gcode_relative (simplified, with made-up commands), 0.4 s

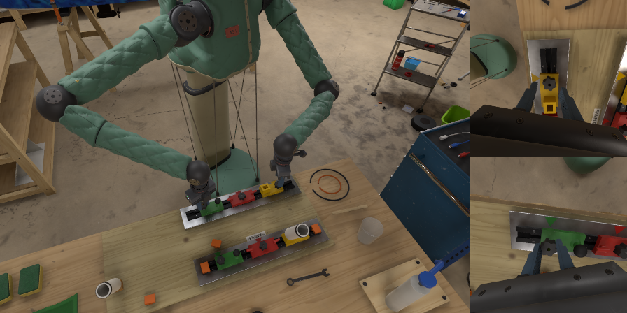R 523 -546 88, 1 0 -100, 4 100 0, 28. L 652 -240 106, 0 0 -100, 79 -61 0, 44. Base. Camera 1075 -865 1124, -48 43 -76, 67 74 -1

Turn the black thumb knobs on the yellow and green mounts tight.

T1 G91 G1 X0.3 Y-0.1 Z-8.0 A0.0 B0.5 C0.0 S1.2
T2 G91 G1 X0.3 Y-2.6 Z-26.2 A0.1 B-0.5 C0.0 S39.6
